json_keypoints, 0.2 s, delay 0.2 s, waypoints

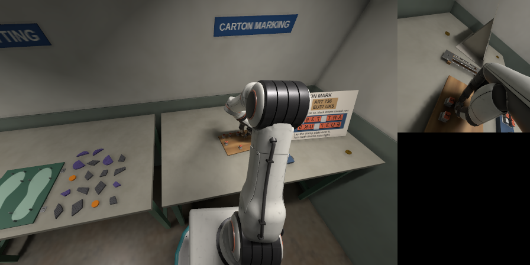R 619 -186 43, 0 -2 -100, 11 -99 2, 0, tips 21 49 177, 23 80 179, 9 62 105, -14 57 94, -30 56 85. Base. Camera 21 152 729, 67 -3 -74, -5 -100 0
{"arm": {"points": [618.8, -184.4, 162.5, 618.1, -176.3, 42.3, 620.3, -196.6, 42.7], "thumb": [21.2, 49.2, 176.9], "index": [22.8, 80.2, 178.9], "middle": [9.2, 61.6, 105.5], "ring": [-13.7, 56.8, 94.3], "little": [-30.2, 55.6, 84.8]}, "base": [0.0, 0.0, 0.000]}

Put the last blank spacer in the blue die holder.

{"arm": {"points": [619.7, -184.1, 168.5, 618.3, -176.3, 48.3, 620.2, -196.6, 48.7], "thumb": [22.5, 60.4, 173.6], "index": [24.9, 69.8, 175.3], "middle": [9.2, 61.5, 98.4], "ring": [-13.7, 56.8, 88.3], "little": [-29.2, 56.7, 78.9]}, "base": [-0.1, 0.3, 0.000]}
